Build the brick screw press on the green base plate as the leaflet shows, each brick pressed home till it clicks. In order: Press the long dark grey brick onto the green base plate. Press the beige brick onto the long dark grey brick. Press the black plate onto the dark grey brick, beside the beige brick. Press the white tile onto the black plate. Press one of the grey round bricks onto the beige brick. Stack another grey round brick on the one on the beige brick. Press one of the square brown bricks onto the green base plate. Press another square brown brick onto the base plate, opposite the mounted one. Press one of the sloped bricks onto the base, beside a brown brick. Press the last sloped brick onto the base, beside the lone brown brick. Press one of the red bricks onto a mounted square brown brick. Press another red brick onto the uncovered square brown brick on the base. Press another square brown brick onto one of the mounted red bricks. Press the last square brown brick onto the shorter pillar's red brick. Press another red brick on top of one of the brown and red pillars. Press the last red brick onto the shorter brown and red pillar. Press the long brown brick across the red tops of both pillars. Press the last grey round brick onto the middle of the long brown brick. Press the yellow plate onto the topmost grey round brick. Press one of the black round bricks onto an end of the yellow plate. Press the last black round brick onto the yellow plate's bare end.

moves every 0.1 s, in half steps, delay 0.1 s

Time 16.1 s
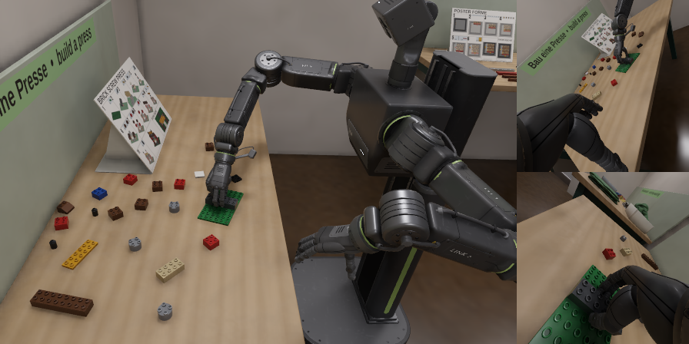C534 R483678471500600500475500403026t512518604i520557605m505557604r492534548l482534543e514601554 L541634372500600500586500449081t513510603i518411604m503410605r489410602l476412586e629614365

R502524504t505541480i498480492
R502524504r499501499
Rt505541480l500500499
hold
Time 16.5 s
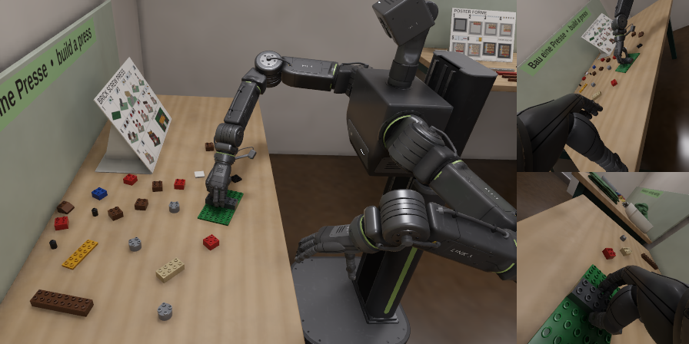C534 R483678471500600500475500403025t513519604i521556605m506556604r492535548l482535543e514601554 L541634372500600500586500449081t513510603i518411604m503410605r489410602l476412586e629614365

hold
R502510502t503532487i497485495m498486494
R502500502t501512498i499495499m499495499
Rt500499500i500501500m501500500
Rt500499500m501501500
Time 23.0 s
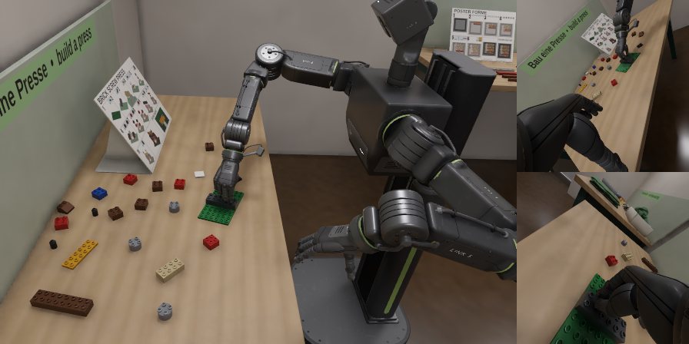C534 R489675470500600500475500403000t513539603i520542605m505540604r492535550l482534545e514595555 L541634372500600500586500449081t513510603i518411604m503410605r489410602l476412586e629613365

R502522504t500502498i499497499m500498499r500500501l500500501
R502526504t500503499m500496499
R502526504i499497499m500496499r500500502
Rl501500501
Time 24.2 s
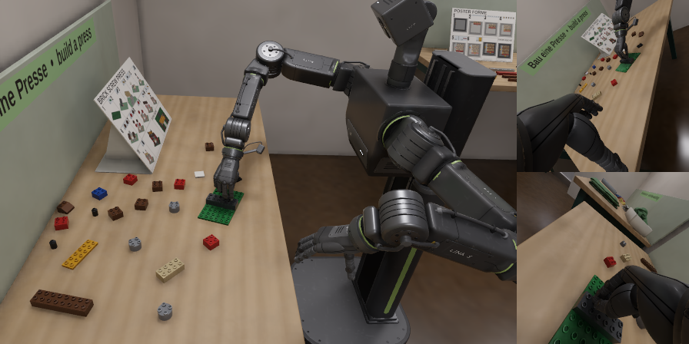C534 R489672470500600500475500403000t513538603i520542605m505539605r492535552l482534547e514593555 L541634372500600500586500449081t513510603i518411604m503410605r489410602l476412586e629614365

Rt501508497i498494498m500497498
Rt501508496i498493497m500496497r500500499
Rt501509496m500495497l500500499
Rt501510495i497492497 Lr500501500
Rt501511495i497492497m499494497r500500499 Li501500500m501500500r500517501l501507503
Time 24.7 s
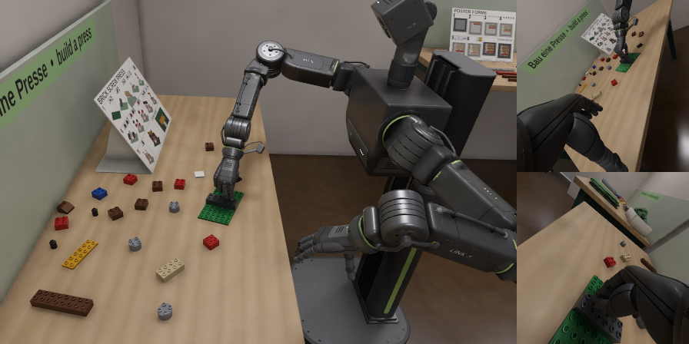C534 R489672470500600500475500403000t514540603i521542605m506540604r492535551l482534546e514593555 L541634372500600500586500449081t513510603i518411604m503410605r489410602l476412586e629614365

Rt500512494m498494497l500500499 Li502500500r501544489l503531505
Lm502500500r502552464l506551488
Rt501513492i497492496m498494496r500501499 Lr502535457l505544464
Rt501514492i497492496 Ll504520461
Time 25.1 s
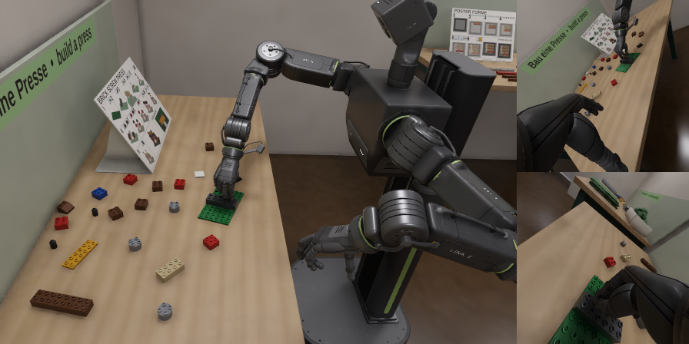C534 R489672470500600500475500403000t513540602i521541605m504539604r492535550l482534545e514593555 L541634372500600500586500449081t513510603i520411604m505410605r491463578l480458583e629614365

Rt501514492r500501499l500501499 Ll500502478
Rm501495497r500500499 Ll500499493
R502498502t501506496i498496499m501497499r500501498l500501498 L498498504t500498501i500505501m500503500r500499496l500500498
R502490502t500497501i500500501m501502502 L482492509t500492501i500511501m500508500e486480491
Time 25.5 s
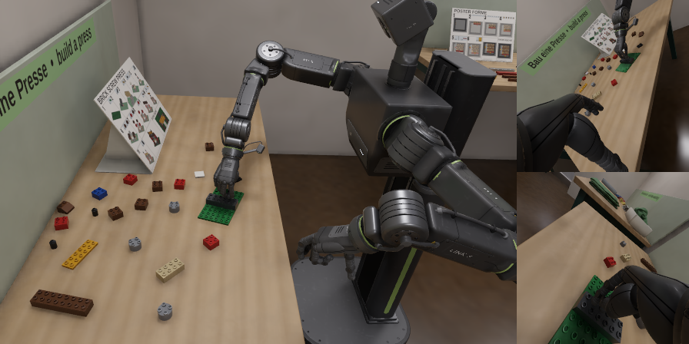C534 R489672470500600500475500403000t512547599i520538604m503536602r492536549l482535544e514593555 L541634372500600500586500449081t513511603i520411604m506411605r492467559l482467551e629614365

R502480506t499490504i500503501m502505503r500501498l500501498 L459486518500502500500t500489501i500514501m500512500e463462479
R509468530500504500500r499500500l501500500 L425492529500506500500t500488500i500512500m500512500e437446468
R518458557500510500500m501504502r500499501l501499502 L395506540500508500500t500488500i500510500m500512500
R525448589500514500500t498493502i501501500m500504502r500499502 L378522547500508502500t500494500i500504500m500507500
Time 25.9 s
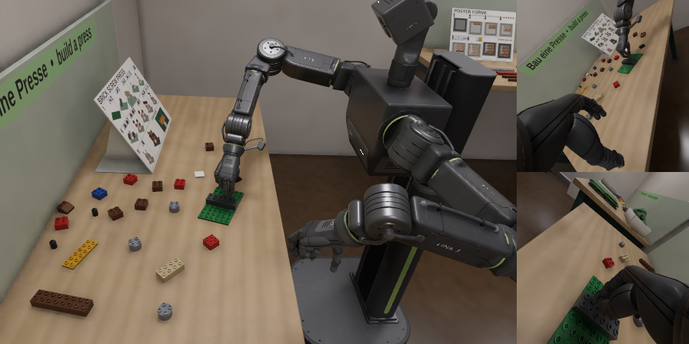C534 R489669472500600500474500403000t513543600i521541605m505537603r491536547l482535543e515591556 L533633375501600500585500448059t513498604i520428606m505424605r492466556l482467550e625609362

R534444609500518500500t497493502r500499502l500499502e550460608 L372532549500508502500t500493500i500503500m500505500
R537442621500518500500r500499502e563480624 L374540549500508502500t500495500m500502500
R541444625500520500500t497493501l500500501e575486625 L374546547498508502500t501483498i500508499m500507499r500500498l500500498
R541446627500520498500e587492625 L376550547498506502500t500498500i500501500m500501500r499500500l501500500
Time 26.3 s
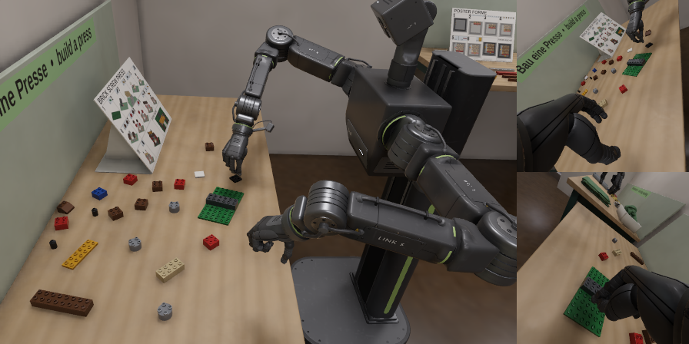C534 R494660490499600500465499406000t513543600i522541605m504537603r492535550l482534545e522584573 L512638382501600501582499443045t513489604i520432605m505431605r492466555l482467550e605602357

R541448629502520498500i501502501e599510624 L376554547498506502500t500503500m500501500r500500501
R541450629502518498500t496493502i502503501m500505503 L376558545498506504500m500499500r500500501l500500501
R541452631502518498500 L378560545498508504500
R541454631502518498500m499505503 L380562545498508504500
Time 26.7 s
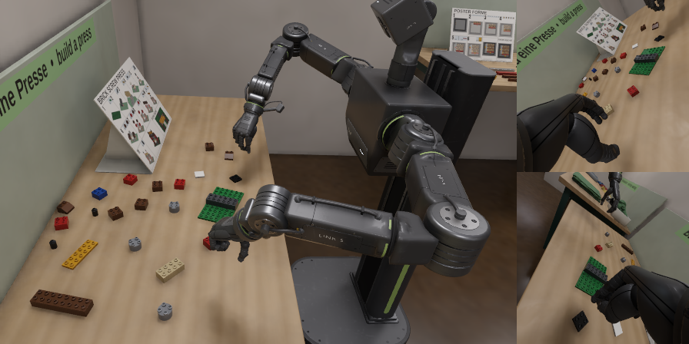C534 R500652510499600500454499411000t513542599i522542605m504537603r492535551l482534546e538585594 L491647389501600500580499440043t513488604i520433606m505433605r492466556l482467550e583599358

R541454631502520498500 L380564545500508502500
R543456630502520498500 L382568543500508502500
R543456630500520498500 L385570540500506502500
R541460631500518498500 L401564536498506504500
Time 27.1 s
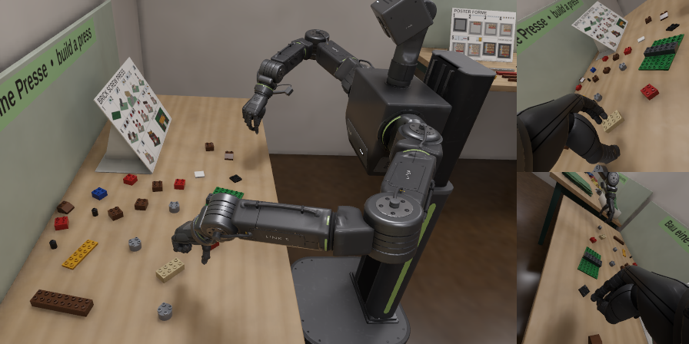C534 R507644532499600500444499417000t513541599i523543606m504537603r492535551l482534546e561592610 L471658396501600501577499436043t513489604i520433606m505433605r492466556l482467550e562602365

R541460631502518498500 L423554529498504504500e416526561
R543462632502518498500m500504502e621584511 L447540520e446520546
R543464632502520498500i499500500 L466528511498502502500
R543468632502520498500e598568492
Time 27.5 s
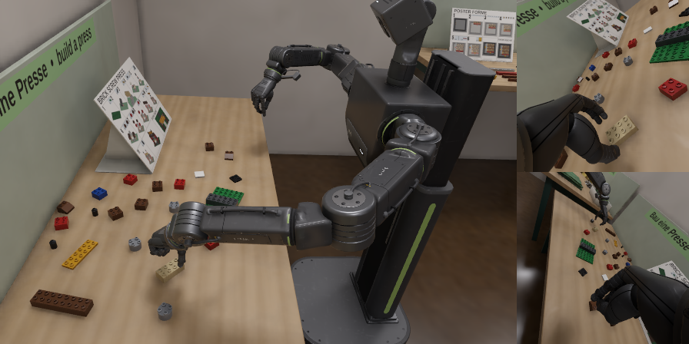C534 R513638553499600500436499423000t513540599i523543606m504538604r492535551l482534546e584605615 L459667401501600500575500434043t513489604i520433606m505433605r492466556l482467550e547607375

R543472632502520498500i499499500e590536489
R543476634502518498500e590508489 L498500500
R543482632502518498500e586490489
R538490617502516498500e570484489
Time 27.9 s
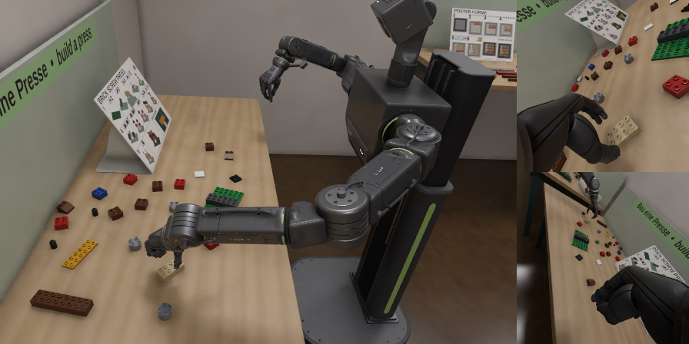C534 R520633575499600499428499431000t513540599i522543606m504538604r492535551l482534546e600614614 L457668401500600500575500434043t513489604i520433606m505433605r492466556l482467550e545608378

R532498595502514498500m500503501e554482490
R523504565502510498500e538480493
R514508544e524484495
R509506524i499499500
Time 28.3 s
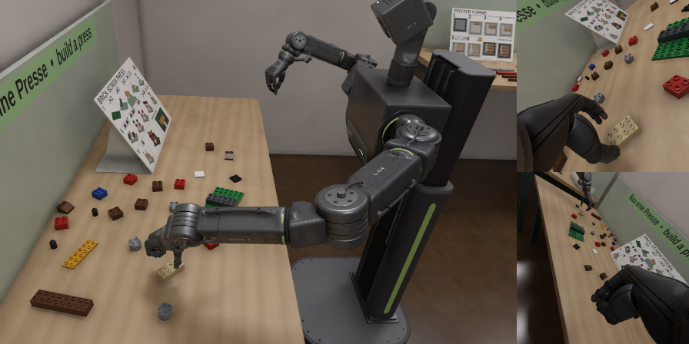C534 R524633589500600500423499436000t513540599i522543606m504538604r492535551l482534546e611611612 L457668401500600500575500434043t513489604i520433606m505433605r492466556l482467550e545608378

Rt496496502
Ri499498500
hold
hold
hold
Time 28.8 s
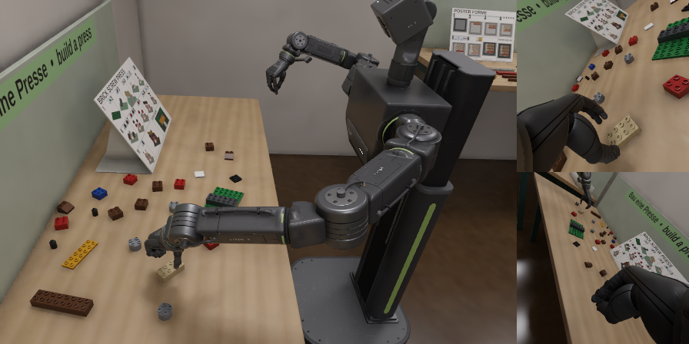C534 R525634592500600500423500437000t513540600i522543606m504538604r492535551l482534546e612610612 L457668401500600500575500434043t513489604i520433606m505433605r492466556l482467550e545608378

hold
R502498498 L502498498
R502498496
hold
hold
Ri499498499
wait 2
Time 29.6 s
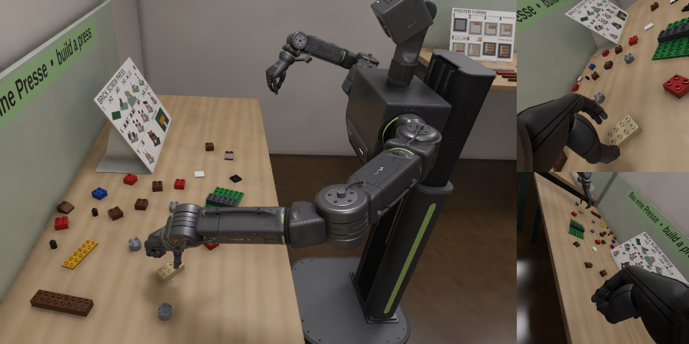C534 R525634591500600500423500437000t513540600i522542605m504538604r492535551l482534546e612610612 L457668401500600500575500434043t513489604i520433606m505433605r492466556l482467550e545608378

L502518508
L501538518
Rt496486502i500500501m500505502r500499505l500499504 L501552520500500502500
Rt496489502 L501552516
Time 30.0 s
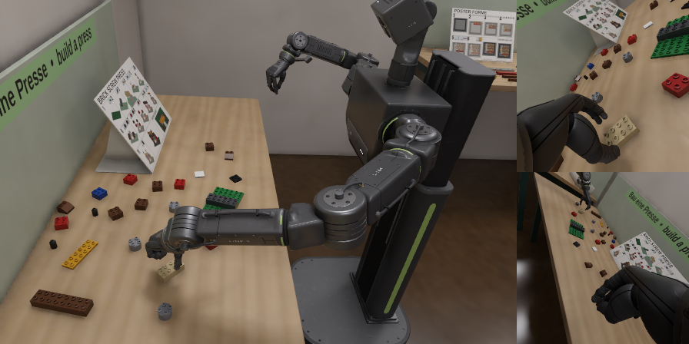C534 R525634591500600500423500437000t513540600i522542605m504538604r492535551l482534546e612610612 L457672403500600500575500434043t513489604i520433606m505433605r492466556l482467550e544609378

L502544510
Rt498494502i499499500 L502532504
Rt500497501m501500500
R502500500t501499501
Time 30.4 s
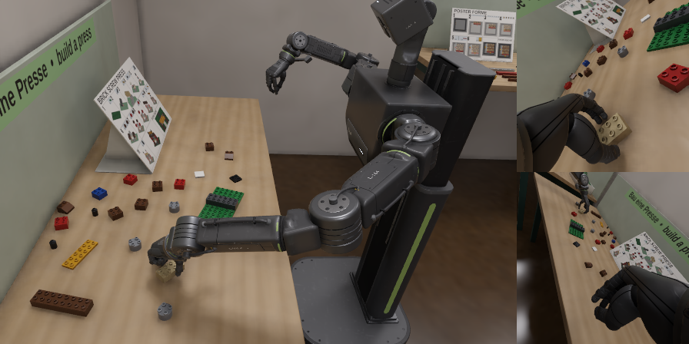C534 R525634591500600500423500437002t509528602i521542606m504543606r492534555l482533550e612610612 L457679404500600500575500434043t513489604i520433606m505433605r492466556l482467550e543613380

Rt502501501m501499500 L502502500
hold
hold
Rt501502501i499500500
Lt500495500i500505500m500504500
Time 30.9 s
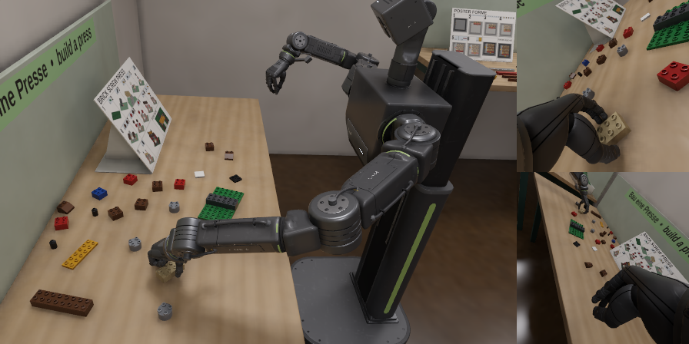C534 R525634591500600500423500437001t511529603i521542605m505542606r492534555l482533550e612610612 L457679404499600500575500434043t513489604i520433606m505433605r492466556l482467550e543614380

Rt501503501
Rt501504501 Lt500495500i500505499m500504500
Rt501505500 Lt500496500i500506499m500504500
Rt501506500 Lt499496500i500505500m500504500
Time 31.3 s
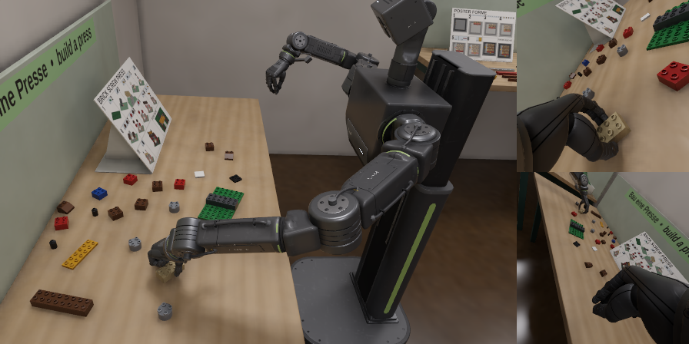C534 R525634591500600500423500437000t512532605i520542605m505542606r492534555l482533550e612610612 L457679404499600500575500434033t513484604i520438605m505437605r492466556l482467550e543614380

Rt502511496i499495498m500494497r500500499 Lm500504500
Rt502517493i498492497m499491496r500500498l501500498 Lt500501500i500498500m500504500
Rt501508497i499496499m499496498r500500497 Lt500499500i500501500m499500500
Rt500502499i499499499m500499499 Lt501490498i500505499m500503499r500500499l500500499
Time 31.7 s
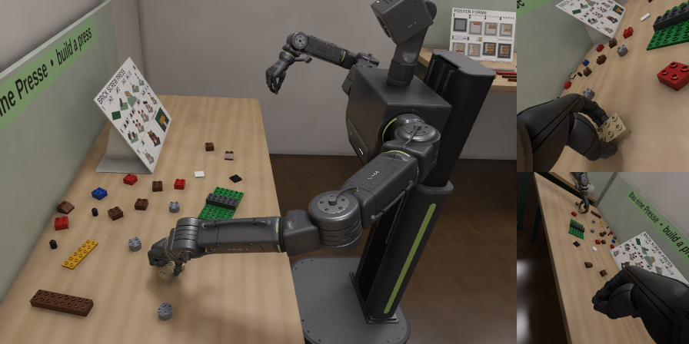C534 R525634591500600500423500437000t513537604i520541605m505541605r492534554l482533548e612610612 L457679404499600500575500434030t513484604i520440605m505441605r492466556l482467550e543614380

Rr500500498l500500498 Lt501482496i499509498m500506498r500500497l501500498
Rr500501498 Lt502478494i499510497m500509497
Rl500501499 Lt502480495r500500497l501500498
Rt501505499m500498499 L502494500t502480494i499511497m499510496l500500498
L502486500r500500498l500500498
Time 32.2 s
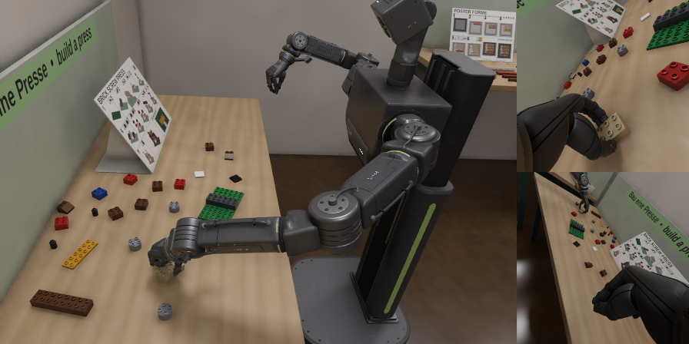C534 R525634591500600500423500437000t512534604i519539605m505541605r492534551l482533546e612610612 L457679404499600500575500434027t513480604i520442605m505441605r492466553l483467548e543614380

Rt501504498 L506474510500498500500m500510497r500500498l500500498
L513460528500494500500
Rr500500501l500499501 L524450557500488500500r500500498l500499498e513454479
L537448589500482500500e511438482
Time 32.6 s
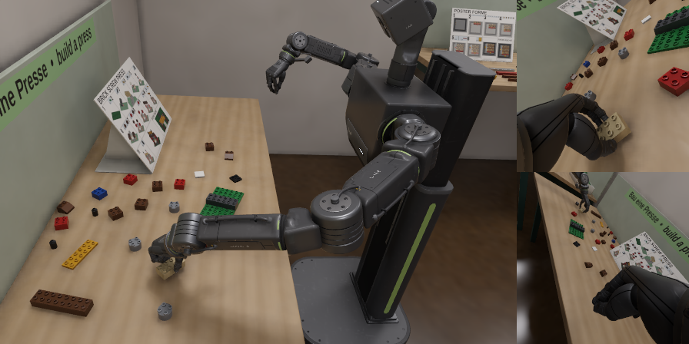C534 R525634591500600500423500437000t512534604i519539605m506541605r492535551l482534546e612610612 L457676406499600500576500435026t513480604i520442605m505441605r492467550l482467546e544612379

Rr499500500l501500500 L546452612502478500500
Rr500500499l500500499 L553460628502476500500r500499499l500499499
L555468632502476500500
L555476636502474500500
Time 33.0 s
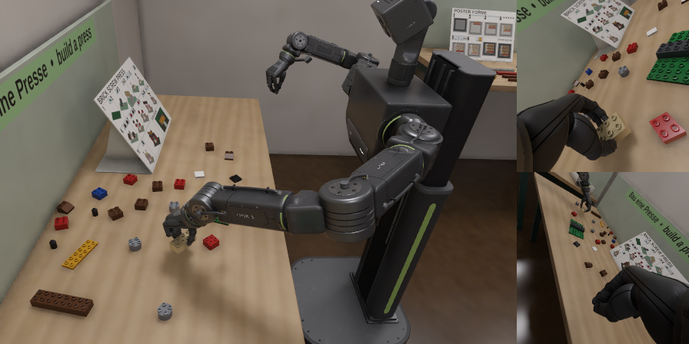C534 R525634591500600500423500437000t512533604i519539605m506541605r491534551l482534546e612610612 L464668422499600499583500444026t513480604i520442605m506441605r492466549l482466544e546602376

Ri501501500 L555482636502474500500
L555486636502474500500r500499499l500500499e458488546
L555494636502474500500e452496554
L555500634502474500500
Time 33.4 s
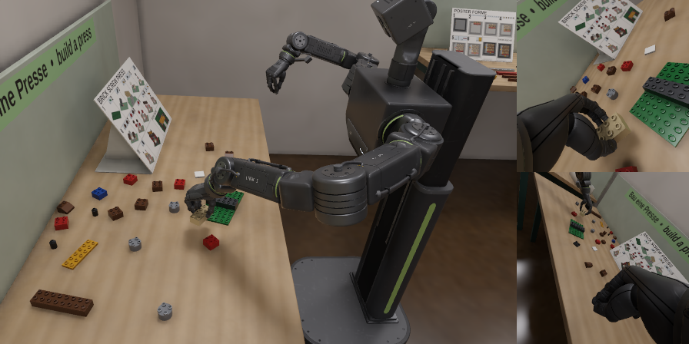C534 R525634591500600500423500437000t512534604i520539605m506541605r492534551l482533546e612610612 L472665444499600499590500456026t513480604i520442605m506441605r492465548l482465543e541597381

L549508622502476500500
L542516604502480500500r499499499
R502498498 L533522577502486500500
L522522549502490500500
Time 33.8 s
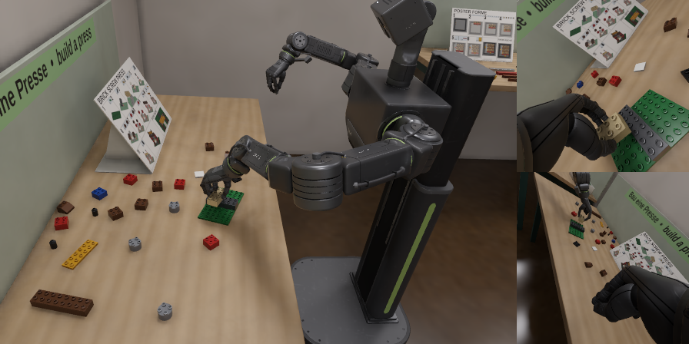C534 R525634592500600500423500437000t512534604i520539605m506541605r492534551l482533546e612611612 L480666465500600499595500469026t513480604i520442605m506441605r492465547l482465543e533599392

L513516528
L508510512
L504504504500498500500
L502500500
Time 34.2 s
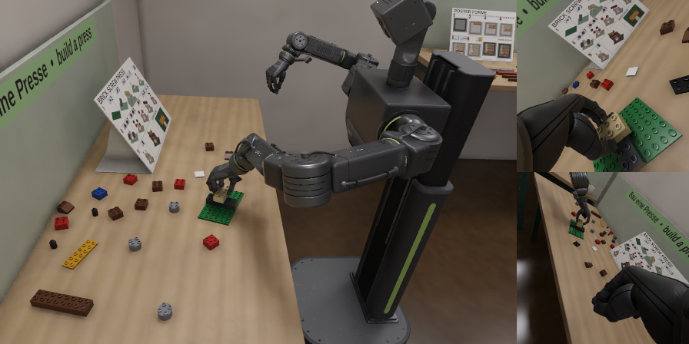C534 R525634591500600500423500437000t512534604i520539605m506541605r492534551l482533546e612611612 L483669472500600500596500473026t513480604i520442605m506441605r491464547l481465543e529602397

hold
Rt500504498
hold
Rt500504499 L502502498500498500500
L502504498498496502500
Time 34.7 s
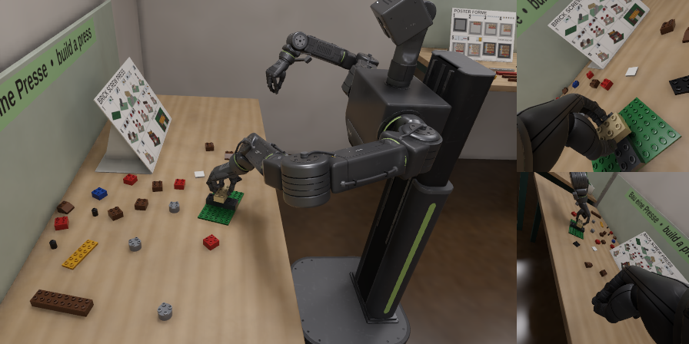C534 R525634591500600500423500437000t512533604i520539604m505541605r492534551l482533546e612611612 L483670472500600500596500474026t513480604i520442605m506441605r491464547l481465543e529602397

L500506498498494502500
L500508500
L502508500498496500500
L502506500
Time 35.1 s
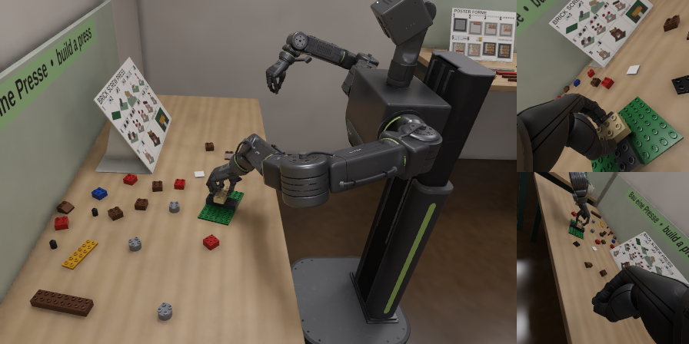C534 R525634591500600500423500437000t512533604i520539604m505541605r492534551l482533546e612611612 L483671472499600499597501476026t513480604i520442605m506441605r491464547l481465543e529603398

L502506498
L502506498
L502510498
L502512498
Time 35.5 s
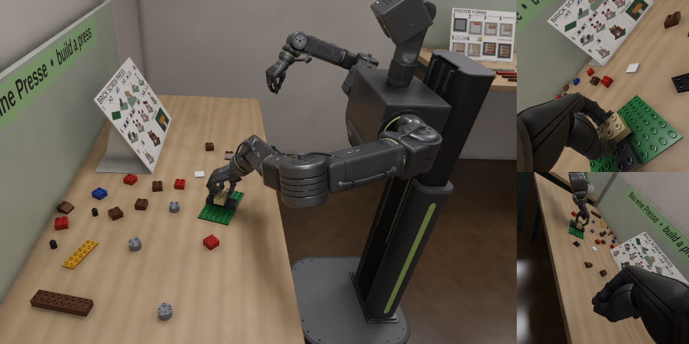C534 R525634591500600500423500437000t512533604i520539604m505541605r492534551l482533546e612611612 L483672472499600498597500477026t513480604i520442605m506441605r491464547l481465543e529604398

L502514498e498504504
L502518498e498504504
hold
hold
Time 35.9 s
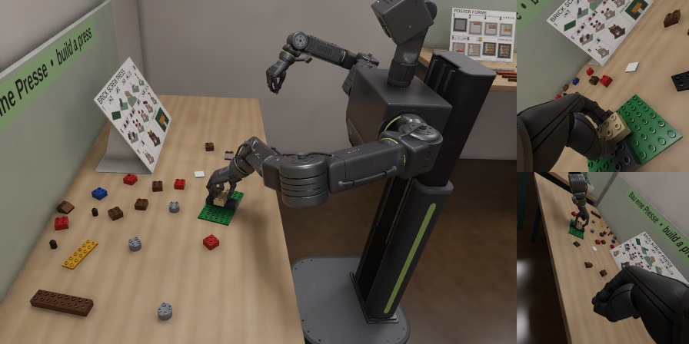C534 R525634591500600500423500437000t512533604i520539604m505541605r492534551l482533546e612610612 L483673472499600498597501477026t512481604i520442605m506442605r491464547l481465543e528604399

Ri500501500
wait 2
Rt500503499i501504501
Rt500493502i502514504m499494493
Rt500478503i501531504m498490480r500500501l500500501
Rt499468501i496541500m499493467r500500502
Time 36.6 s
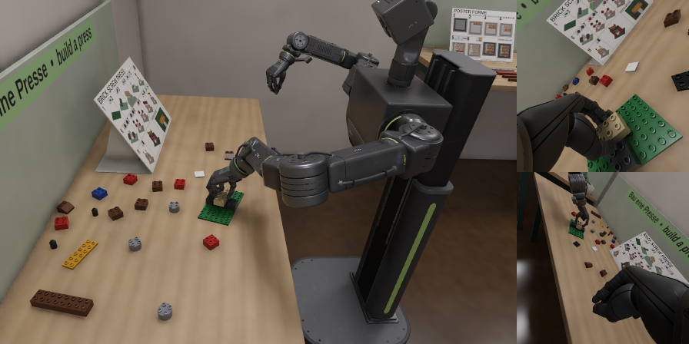C534 R525634591500600500423500437000t512529605i521546607m505537601r492534551l482533546e612610612 L483673472499600498597501477026t512481604i520442605m506442605r491464547l481465543e528604399

Rt500465497i493535496m501501468l501499502
Rt500475496i494522495m501505480r500500502l501499502
Rt501487497i496512496m501504492
Rt501495499r500500502l500500501
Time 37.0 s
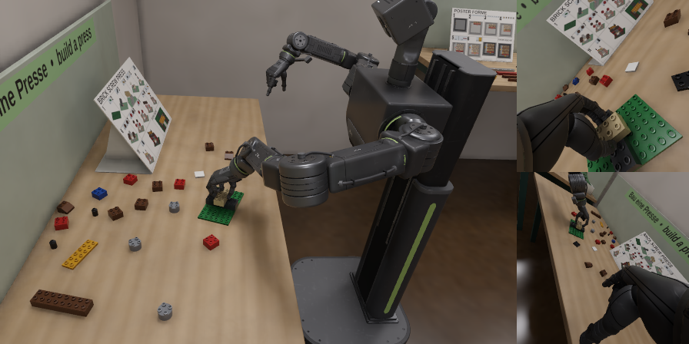C534 R525634591500600500423500437055t512492604i515584606m505535564r492534553l482532548e612610612 L483673472499600498597501477026t512481604i520442605m506442605r491464547l481465543e528604399

Rl500500501 Lt503479494
hold
Rr500500501l500500501
R498496490t500505501i500495499 L502508498t502488497i499506499m500505498
R489490470496500498500t500509500i500490492e488480506 L502502498t500499500i500501500m500501500
R478492443492500494500t500511496i500488490e470470511 L502498498t500501500i500499500m500499500
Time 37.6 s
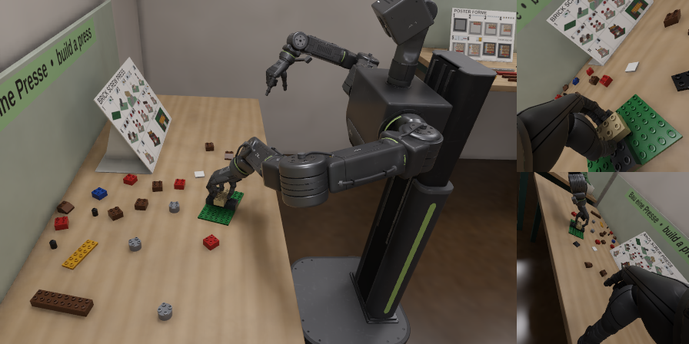C534 R525634591500600500423500437057t513491604i513585605m505536563r492534555l482532550e612610612 L483673472499600498597501477027t513481604i520442605m506442604r491464547l481465543e528604399

R465502411488500492500t500513489i500490487e451468516 Lt500501500i500498500m500499500
R456518388486500491500t500512488i500497494e433474517 Lt500501500i500498500m500498500
R453534378484500489500t500506492i500497496e417480515 Lt500502500i500498500m500497500
R451544374484498489500t500503496i500498499 L502494498t500504500i500496500m500495500r500500501l500500501
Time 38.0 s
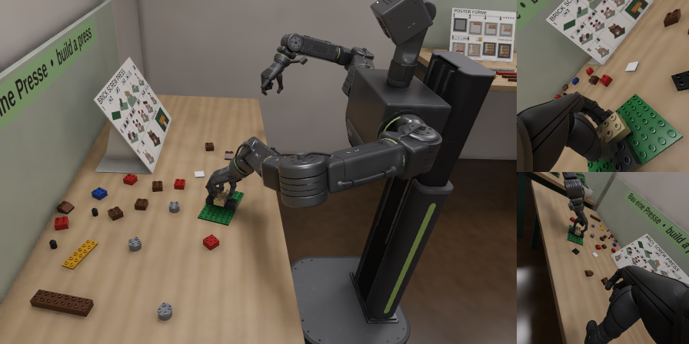C534 R520634579504600495423500437033t513507595i513569592m505536563r492534555l482532550e605606614 L483673472499600498597500477031t512483604i520440605m506440605r491464547l481465543e528604399

R453554376484498489500t500502501i500496499m500500499 L502488498i500496500r500502505l501502505
R453558376482498489500t500499500i500499500 L506474492r500501504l500501504
R453562378482500489500t500502499i500497499 L515456477500502500500r500501506
R453564378482500491500t500508498i501492498m500500498r500500498l500501498 L528442453500504500500l501501502
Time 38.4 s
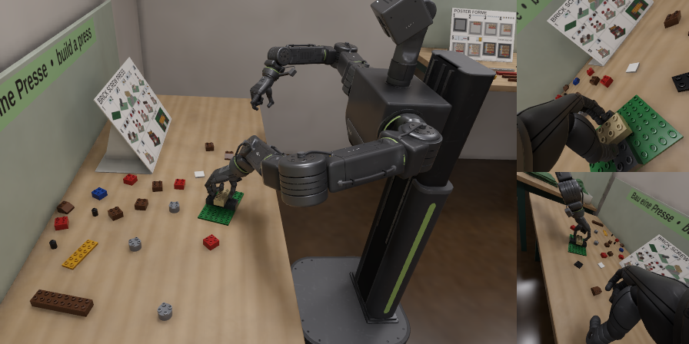C534 R511642559512598486423500436028t513510592i513567591m505536562r492534555l482532550e589602616 L483672472499600498597500477039t512487604i520436605m506435605r491466551l482467546e529603398

R453568380482500491500t500499500i500501500m500500501r500499500l500501500 L545436424502508500500i500499500r500501503l501501503
R455570380482500491500t500498499l500500501 L558434402502510500500r500500502e578456397
R455572382484500489500r500500501 L566436389502510500500e598458388
R456574384484500489500 L570440385500510498500e610464394
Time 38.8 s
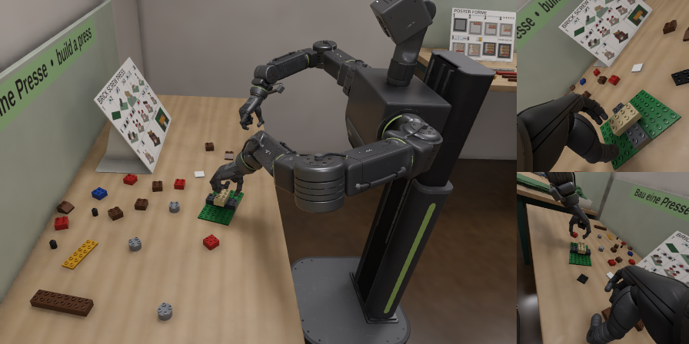C534 R503653539518595476423499436026t513512591i513566591m505536562r492533555l482533550e569602613 L489662462499600499596501474040t512487604i520435605m506435605r491466555l482467549e536597387

R456576388484500489500 L572442383500510498500e626476397
R458574396484500491500 L571446381500510498500e639486407
R467566411486502493500 L571448381500512498500
R473554433490502494500e436526452 L571448381500512498500
